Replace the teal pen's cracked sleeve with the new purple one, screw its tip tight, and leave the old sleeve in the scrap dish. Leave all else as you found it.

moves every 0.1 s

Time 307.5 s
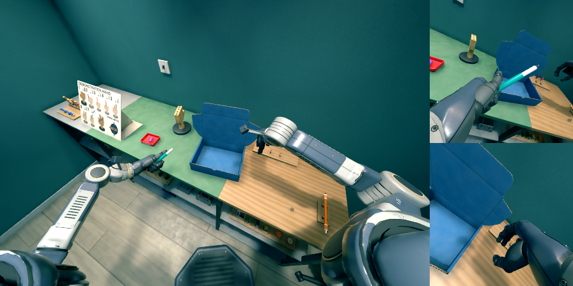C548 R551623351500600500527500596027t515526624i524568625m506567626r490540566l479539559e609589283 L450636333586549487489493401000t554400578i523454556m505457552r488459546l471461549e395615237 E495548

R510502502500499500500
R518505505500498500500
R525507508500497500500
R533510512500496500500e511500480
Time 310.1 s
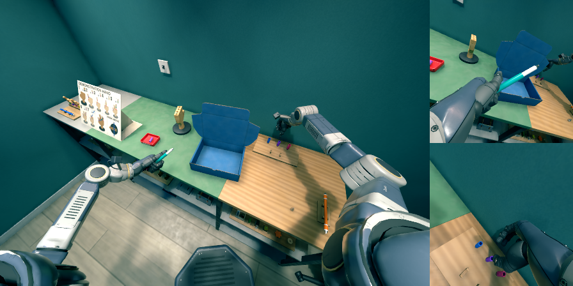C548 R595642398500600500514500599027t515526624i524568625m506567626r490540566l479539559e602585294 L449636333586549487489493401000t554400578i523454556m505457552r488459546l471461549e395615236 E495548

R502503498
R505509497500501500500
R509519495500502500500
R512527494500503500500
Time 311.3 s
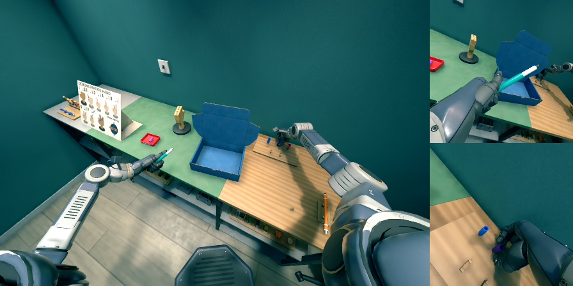C548 R601663395500600500517500599027t515526624i524568625m506567626r490540566l479539559e598593293 L449636333586549487489493401000t554400578i523454556m505457552r488459546l471461549e395615236 E495548

R500499499
hold
Rt500505500i500497500m500495500
R499499499501501500500i500496500
Rt500505500i500496500m500494500
Rt500504500i500496500m500494500
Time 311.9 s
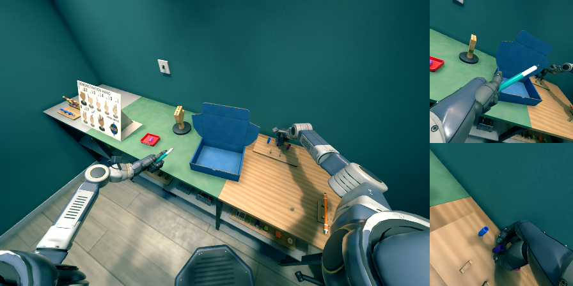C548 R601663396500600501518500598018t515530624i524564625m506562626r490540566l479539559e598594293 L449636333586549487489493401000t554400578i523454556m505457552r488459546l471461549e395615236 E495548

R500499499500500499500t500504500i500496500m500494500
Rt500504500i500496500m500494500
Rt500505500i500496500
Rt500499500i500496500m500499499
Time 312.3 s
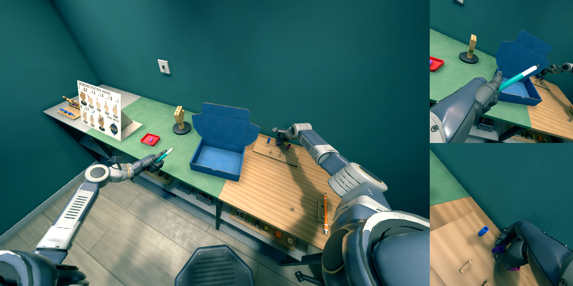C548 R601663396501600500518499598010t515533625i524559625m506558627r490540566l479539559e598593293 L449636333586549487489493401000t554400578i523454556m505457552r488459546l471461549e395615236 E495548

Rt500499499i500496500
Ri500495500m500500499
Ri500495500
Rt500502500i500499500m500499500
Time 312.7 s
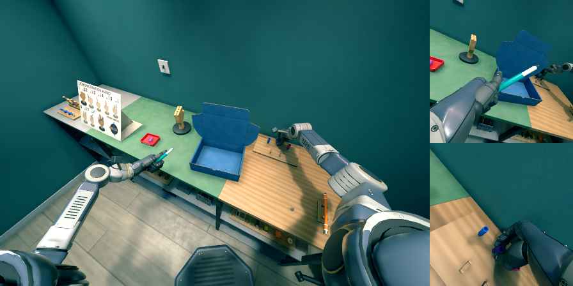C548 R601663396501600500518499598010t515531624i524555626m506558626r490540566l479539559e598593293 L449636333586549487489493401000t554400578i523454556m505457552r488459546l471461549e395615236 E495548

Rt501507499i499499499m500497499r500500499
R500498498r500500497l500500498
R500494498t501507498i499498499m500497498
R500489498t500507498i499496499m500496498r500500497l501500497
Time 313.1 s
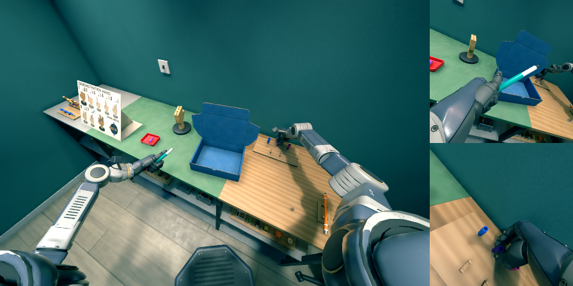C548 R601662395501600500518499598008t515534624i524556625m506557626r490540564l479539558e599593293 L449636333586549487489493401000t554400578i523454556m505457552r488459546l471461549e395615236 E495548

R500485498r500500497
R500483498i499496498l501501497
R500480498r500500497
R499476497
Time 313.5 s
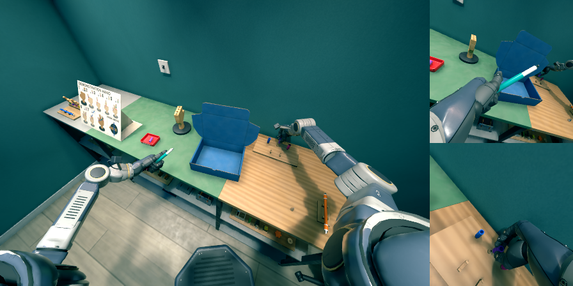C548 R601655395501600501518499598007t515534624i523555625m507557625r491540560l479540555e601591291 L449636333586549487489493401000t554400578i523454556m505457552r488459546l471461549e395615236 E495548

R496469493500499501500r500501497l500500498
R493463487501498502500l500500498e517487488
R488461477502495503500t501508498m499495498
R482466467502492504500t501509497i499496499r499501498l500501499
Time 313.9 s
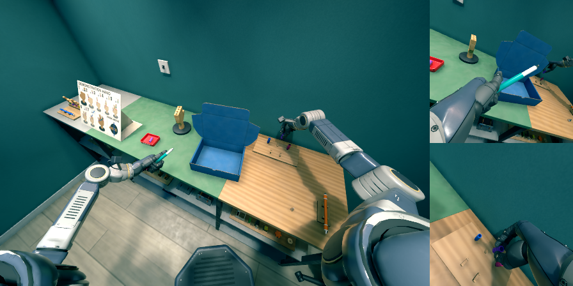C548 R597640390498600502514498599007t515534624i523555625m506557625r491541558l479540552e609587284 L449636333586549487489493401000t554400578i523454556m505457552r488459546l471461549e395615236 E495548

R477473460503489505500t501510497i499495499m499494498l500501499
R475480456504487507500r499501499e516510460
R474484455505487508500t500509497m500494497r500502499l500501499e512512459
R473485455504487507500i499495498e507513461
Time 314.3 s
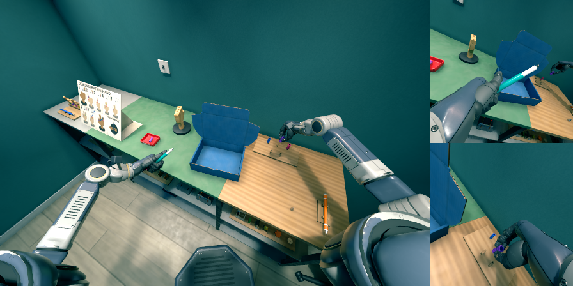C548 R586630372489599508497491600006t515535624i523555625m506557626r490542556l479541551e616591267 L449636333586549487489493401000t554400578i523454556m505457552r488459546l471461549e395615237 E495548

R472484456504486507500e504513463
R472484456505486508500e501512464
R470484458505486508500
R468484461505485508500
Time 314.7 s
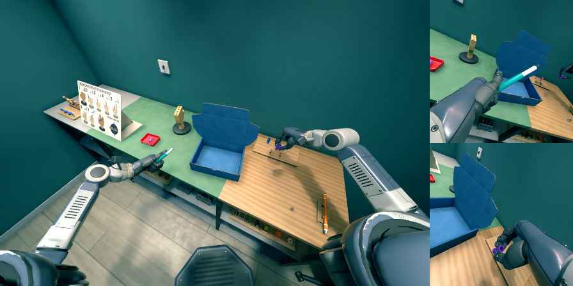C548 R573623353477596513478482596006t515534624i523554625m506556625r490543556l478542551e616597250 L449636334586549487489493401000t554400578i523454556m505457552r488459546l471461549e395615237 E495548

R464484465505484509500
R460484470505484509500e493512487
R456484476506483509500e493510496
R453484482506483509500
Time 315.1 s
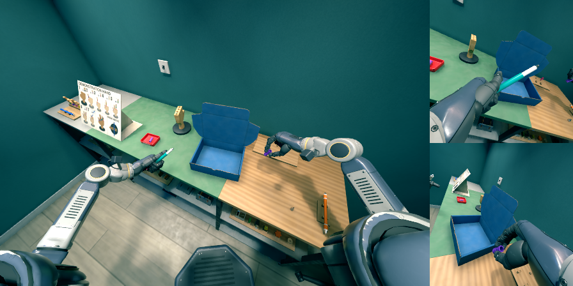C548 R555615341462591514459470586006t515534624i523554625m506556625r490543556l478542551e613602244 L449636334586549487489493401000t554400578i523454556m505457552r488459546l471461549e395615237 E495548

R452484489506483509500
R451485496506483509500
R450487501506483509500e491508531 L503501500
R450488505506484509500e490506535 L507502502
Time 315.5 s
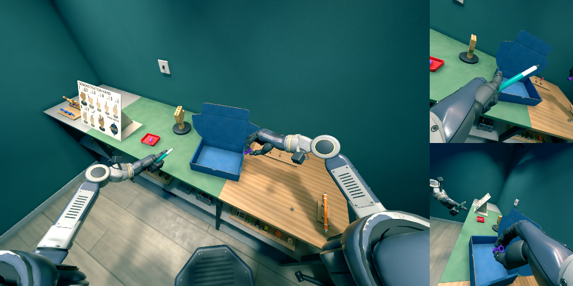C548 R533609339447584510443456569006t515534624i523554625m506556625r490543556l478542551e609607254 L450636334586549487489493401000t554400578i523454556m505457552r488459546l471461549e395615237 E495548

R450488507506485509500e486506538 L513505505
R450488508506485509500e482505540 L517507507501500499500
R451488508506485508500 L520508508
R451488507506485508500 L519508508
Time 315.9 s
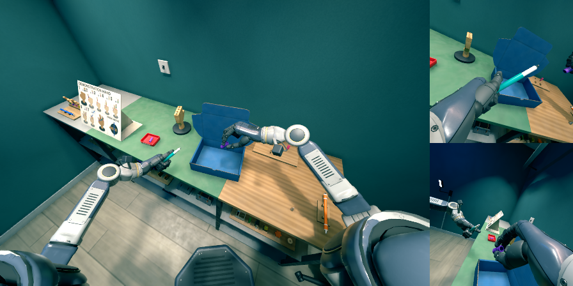C548 R510603342436577503435443550006t515534624i523554625m506556625r490543556l478542551e602608272 L457639337586549487489493401000t554400578i523454556m505457552r488459546l471461549e397617240 E495548

R452489507506486508500 L514505505
R454492506505487508500e472500534 L508503502
R460499504504490506500e475500526 L504501500
R468505501503494504500e479504516
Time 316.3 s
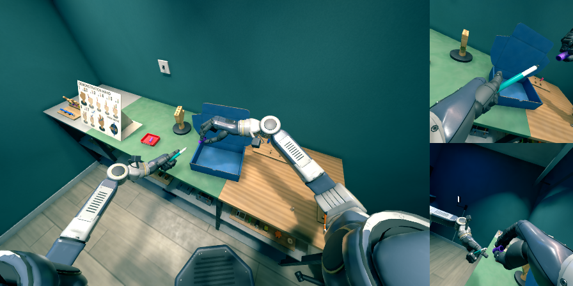C548 R489600345428570494433433532006t515534624i523554625m506556625r490543556l478542551e591609286 L462641339586549487489493401000t554400578i523454556m505457552r488459546l471461549e399618242 E495548

R476510499t499510497m500495498
R482513498
R488512497
R492509497
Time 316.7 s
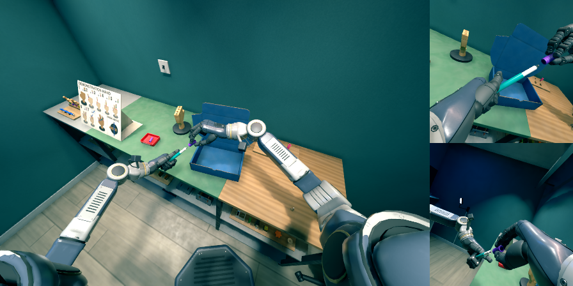C548 R481605345427568494433432529007t514534624i523554625m506557625r490543556l478542551e585611289 L462641339586549487489493401000t554400578i523454556m505457552r488459546l471461549e399618242 E495548

R496504499t500506499i500498499m500496498
hold
R501499499501500500500
hold
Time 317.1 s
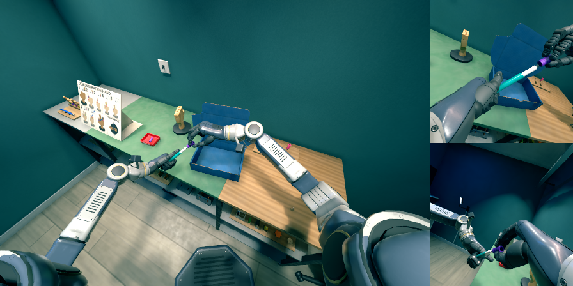C548 R479606345427568494433432529007t514534624i524554625m506557625r490543556l478542551e584612289 L462641339586549487489493401000t554400578i523454556m505457552r488459546l471461549e399618242 E495548

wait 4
R501499499
hold
hold
B500499497
B498498487
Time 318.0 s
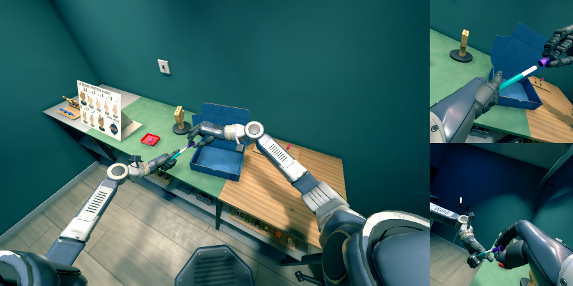C548 R480606345427568494433432529007t514534624i524554625m506557625r490543556l478542551e584612289 L462641339586549487489493401000t554400578i523454556m505457552r488459546l471461549e399618242 E495548

Rt501507498 B496496473
B495493459
B494491448
B493490439
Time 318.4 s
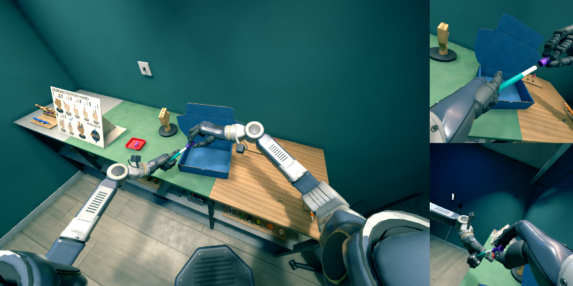C548 R480606345427569494433432529007t514534624i524555625m506557625r490543556l478542551e585612288 L462641339587549487489493401000t554400578i523454556m505457552r488459546l471461549e399618242 E495548

B492489433
B491489430
B490489429
B491489431
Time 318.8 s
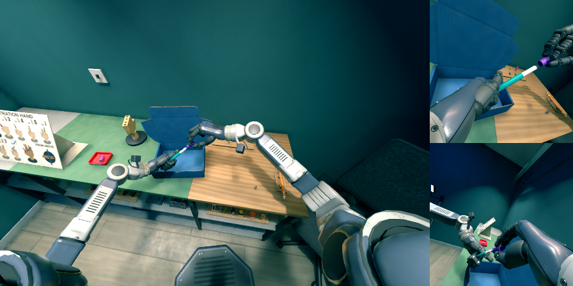C548 R479606345427568494433431529007t515534624i524555625m506557625r490543556l478542551e584612288 L462641338586549487489493401000t554400578i523454556m505457552r488459546l471461549e399618242 E495548

B492490437
B493491445
B495493455
B496495467
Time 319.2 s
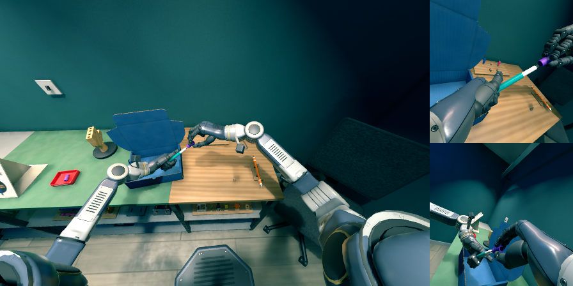C548 R479606345427568494433431529007t515534624i524555625m506557625r490543556l478542551e584612289 L461641339586549487489493401000t554400578i523454556m505457552r488459546l471461549e398618243 E495548

B498497481
hold
hold
R498500498 B500500500
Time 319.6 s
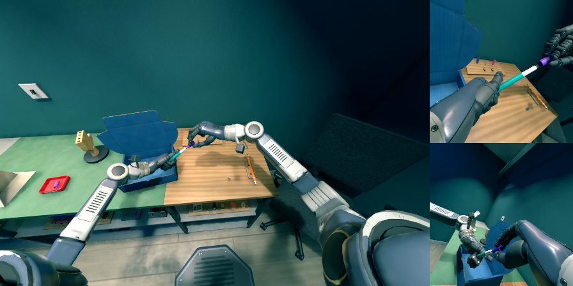C548 R479606345427568494433431529007t515534624i524555625m506557625r490543556l478542551e584612289 L461641339586549487489493401000t554400578i523454556m505457552r488459546l471461549e399618243 E495548

R497501497499499500500
R497502497
R498502498
R497502498
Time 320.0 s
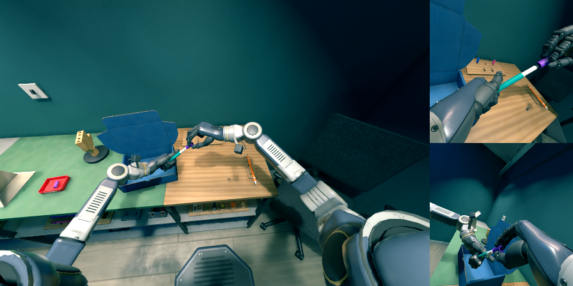C548 R478607345427568493433432529007t515534624i524555625m506557625r490543556l478542551e583612289 L461641339586549487489493401000t554400578i523454556m505457552r488459546l471461549e399618242 E495548

R497502499499502500500t502507498
R497502499491509499500
R498502498483516498500
R499501498481518498500e518487501
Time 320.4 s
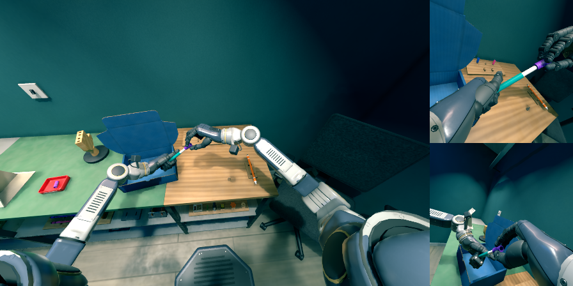C548 R477609344427568493437438547007t516534624i524555625m506557625r490543556l478542551e586612287 L462641339586549487489493401000t554400578i523454556m505457552r488459546l471461549e399618242 E495548

R500500499481518498500t500507498i499496499m500495498
R500500499481517498500t500508497e510487505
R499500498481517498500t500510497i498495498m499494497e493508497
R498500498481518498500e482520493
